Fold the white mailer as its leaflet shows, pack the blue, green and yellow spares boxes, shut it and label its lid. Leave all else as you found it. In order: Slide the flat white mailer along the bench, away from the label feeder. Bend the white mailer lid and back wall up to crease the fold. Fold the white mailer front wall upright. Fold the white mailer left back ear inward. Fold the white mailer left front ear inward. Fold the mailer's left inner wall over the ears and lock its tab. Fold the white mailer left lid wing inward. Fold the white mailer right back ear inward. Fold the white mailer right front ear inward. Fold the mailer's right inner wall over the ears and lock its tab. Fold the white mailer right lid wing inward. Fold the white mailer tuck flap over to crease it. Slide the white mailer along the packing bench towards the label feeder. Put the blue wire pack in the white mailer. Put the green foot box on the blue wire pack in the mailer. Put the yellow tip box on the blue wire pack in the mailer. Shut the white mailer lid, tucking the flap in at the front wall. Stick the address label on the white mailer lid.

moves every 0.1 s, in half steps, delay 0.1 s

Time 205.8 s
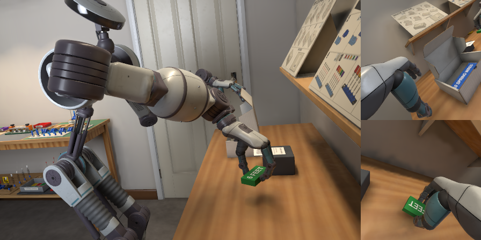C513 R547595466502600499575498434043t521523653i530586655m506586655e447502409 L569579649533591473429542556099t521502653i530383655m506382655e439593709

R470454580499490502500e521480512
R479478601501488503500e545488522
R485496614501488503500e567488532
R482506615501486503500e571496537
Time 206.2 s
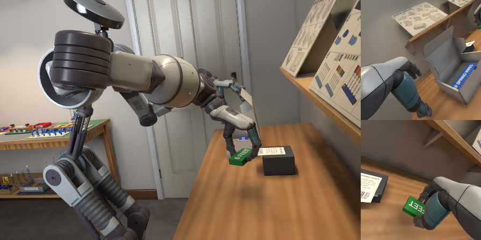C513 R542590485501600499580498440043t521523653i530586655m506586655e454499413 L569580649532591474428542556099t521502653i530383655m506382655e439593709

R484496616500486500500e574496543
R482498615500486500500e577498547
R482502615500486500500e580500553
R482500615502486501500e578496557
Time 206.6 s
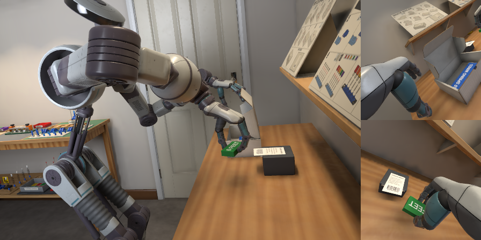C513 R538590508502600499586498448043t521523653i530586655m506586655e470498422 L569580649533591474428542556099t521502653i530383655m506382655e439593709

R482496615502486501500e579496567
R479502615502486501500e581502572
R479498615500486500500e578504573
R479502615500486500500e578508580
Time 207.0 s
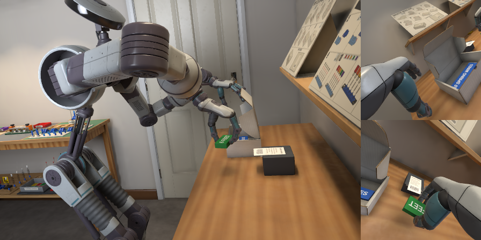C513 R534589531502600499590498457043t521523653i530586655m506586655e486498436 L569580649532591474428542556099t521502653i530383655m506382655e439593709

R484498616502486501500e573506589
R488504616502488501500e572508590
R503498615502488501500e567506596
R514508612502490501500e562514596
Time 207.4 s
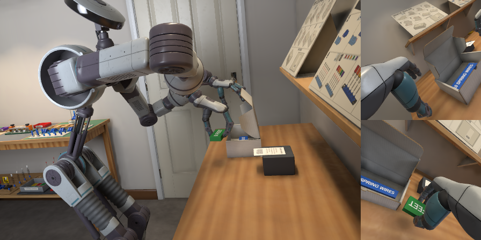C513 R532590554501600499594498465043t521523653i530586655m506586655e501500455 L569580649532591474428542556099t521502653i530383655m506382655e439593709

R530502608500490500500e555510597
R539508604500492500500e549512591
R549506600500492500500e542512591
R555504597503492499500e534512585
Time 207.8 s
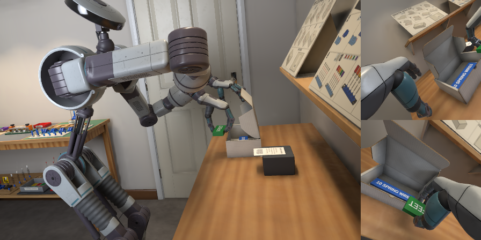C513 R539591576501600499596499471043t521523653i530586655m506586655e511502474 L569579649533591474428542556099t521502653i530383655m506382655e439593709

R556506595503492499500e530512584
R557508593501494498500e527514581
R560504592501494498500e524512583
R562508589501494498500e519516578
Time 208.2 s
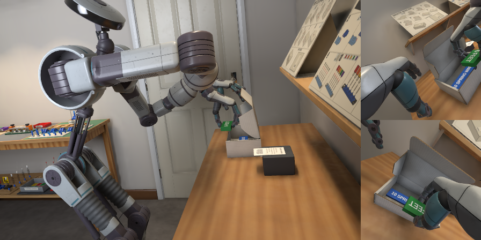C513 R551592595501600499597499475043t521523653i530586655m506586655e517504492 L569579649533591474428542556099t521502653i530383655m506382655e439593709

R562516573501494498500e514520564
R560536544501496498500e509528544
R555560516e505538524
R546582497502498497500e502550513
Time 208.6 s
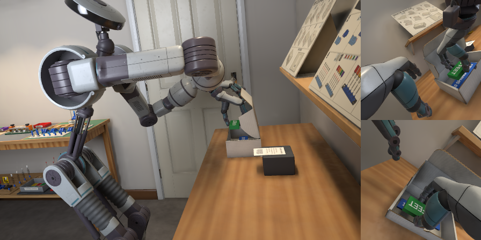C513 R563599606501600499598499478043t521523653i530586655m506586655e519509503 L569579649533591473429542556099t521502653i530383655m506382655e439593709

R533586487e500552504
R524572486e498544499
R515546490e498528499
R506522494
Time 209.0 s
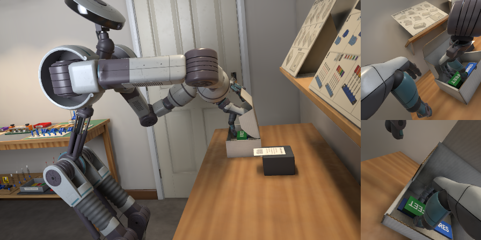C513 R568612605501600500598499479043t521523653i530586655m506586655e519517504 L569579649533591473429542556099t521502653i530383655m506382655e439593709

hold
hold
hold
R498500499t501509499i499494499m500497499
R497498501t500503500i500498500m500499500
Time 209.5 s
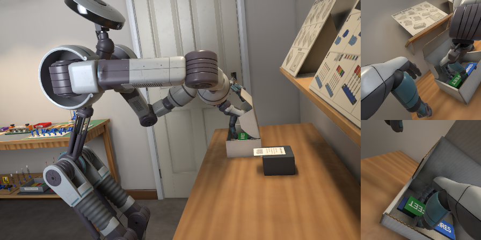C513 R568614604502600500598498479043t521523653i530586655m506586655e519518504 L569579649533591473429542556099t521502653i530383655m506382655e439593709

Rt500499500i500501500m500501500
R497496501
R497494501i500501500m500501500
R495486501t500499500i500501500m500501500
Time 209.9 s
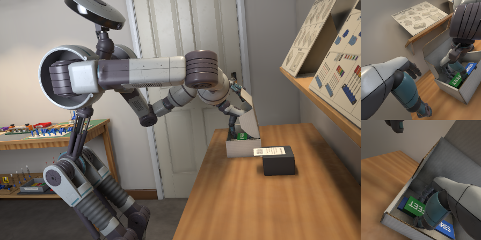C513 R567613604502600500598498479046t521521653i530588655m506588655e519518504 L569579649533591473429542556099t521502653i530383655m506382655e439593709

R487452502498504499500t500497500i500503500m500503500
R479416504498510496500t500494500i500509500m500508500
R475404504496520491500t500492500i500512500m500511500e502476508
R473418503495528485500m500510500e502512517
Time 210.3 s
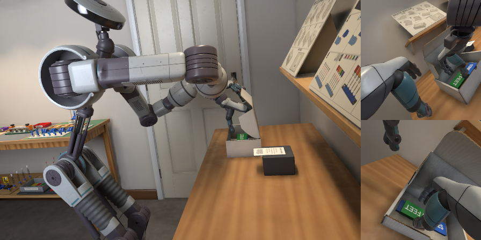C513 R564599605505600499596495472060t521515654i530596655m506595655e519513504 L569579649533591473429542556099t521502653i530383655m506382655e439593709

R478434501493534484500t500498500e503536527
R484444500491534483500t500501500e502542533
R470460499494526487500t500502500e498556527
R451472497493516492500e495564513
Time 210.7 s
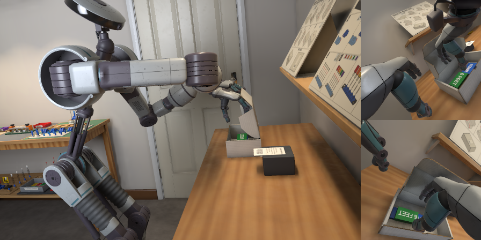C513 R560587605515599493587483453066t521514653i530600655m506601655e519521508 L569579649533591473429542556099t521502653i530383655m506382655e439593709

R424484488495508497500
R410490480e499506490
R420494454495498501500e502452469
R439500425490496506500e502404453
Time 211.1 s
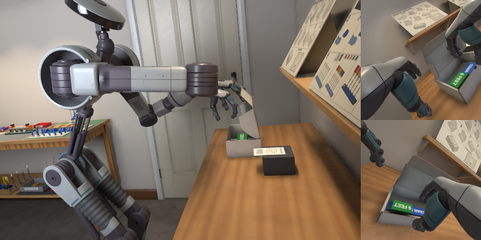C513 R544585600517598490585480451066t521515653i530600655m506601655e519523506 L569579649533591473429542556099t521502653i530383655m506382655e439593709

R460506401488494509500e496378440
R473508392487492511500e487372435
R476508386487492511500e480408423
R476508386487494511500e475446419
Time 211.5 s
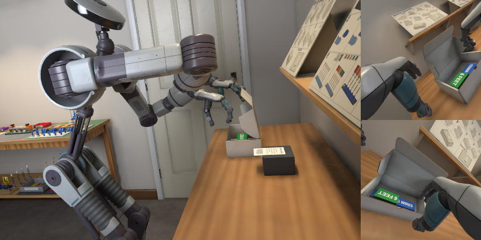C513 R538586579513598482588481458066t521515653i530600655m506601655e517501492 L569579649533591473429542556099t521502653i530383655m506382655e439593709

R478510386488494509500e471472407
R486506385488494509500
R493506385489494507500e459496395
R499508386492494507500e452496398
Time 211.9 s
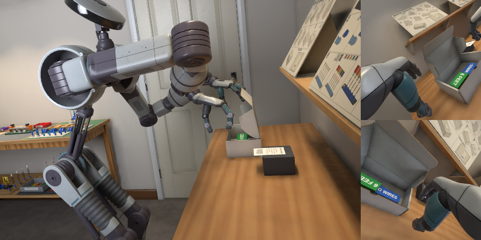C513 R534587559509597476591483462066t521515653i530600655m506601655e512497478 L569579649533591473429542556099t521502653i530383655m506382655e439593709

R509508385493496505500e447486400
R518502385493496505500e441476406
R521504385493498505500e437482406
R521504385494498503500e434482411
